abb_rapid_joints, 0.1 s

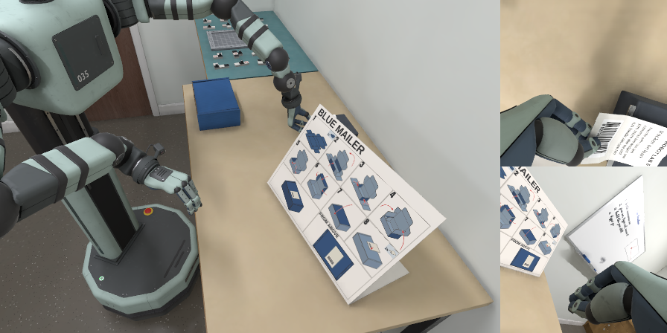R joints 81 48 68 136 36 98 -36, 459 -172 976, 55 -9 -83, 82 -13 56, 0, tips 12 35 105, 18 42 106, 4 41 105, -11 42 102. L joints 93 33 47 66 37 0 141, 641 338 869, 85 16 -50, 49 8 87, 0, tips 13 -29 104, 17 -37 104, 3 -39 104, -11 -38 102. Torso joints 801. Base. Camera 699 -524 1511, -21 67 -71, 95 31 1
T_ROB_R: MoveAbsJ [80.9,48.0,67.8,136.3,35.8,97.7,-36.0], vmax, fine, tool0;
T_ROB_R: g_MoveTo 0.0;
T_ROB_R: Set_thumb [12.2,34.7,104.6];
T_ROB_R: Set_index [17.9,42.4,105.6];
T_ROB_R: Set_middle [3.6,40.9,105.1];
T_ROB_R: Set_ring [-10.5,42.3,102.1];
T_ROB_L: MoveAbsJ [93.5,32.9,46.7,66.3,37.0,-0.1,141.2], vmax, fine, tool0;
T_ROB_L: g_MoveTo 0.0;
T_ROB_L: Set_thumb [12.7,-29.3,103.5];
T_ROB_L: Set_index [16.8,-37.4,103.8];
T_ROB_L: Set_middle [3.1,-39.3,104.3];
T_ROB_L: Set_ring [-10.7,-38.5,102.3];
Set_torso [801.3];
Set_base [0.0,0.0,0.0];

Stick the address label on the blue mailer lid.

T_ROB_R: MoveAbsJ [81.0,47.9,67.8,136.2,35.8,97.5,-35.9], vmax, fine, tool0;
T_ROB_R: Set_thumb [12.5,37.8,103.4];
T_ROB_R: Set_index [17.1,38.9,104.4];
T_ROB_R: Set_middle [4.0,40.6,104.5];
T_ROB_R: Set_ring [-10.5,43.0,102.1];
T_ROB_L: MoveAbsJ [96.8,34.5,47.0,71.2,39.5,1.2,142.3], vmax, fine, tool0;
T_ROB_L: Set_thumb [14.7,-42.3,99.5];
T_ROB_L: Set_index [15.8,-28.4,99.8];
T_ROB_L: Set_middle [4.3,-34.4,102.1];
T_ROB_L: Set_ring [-10.7,-38.6,102.3];
Set_base [-0.2,0.0,0.0];
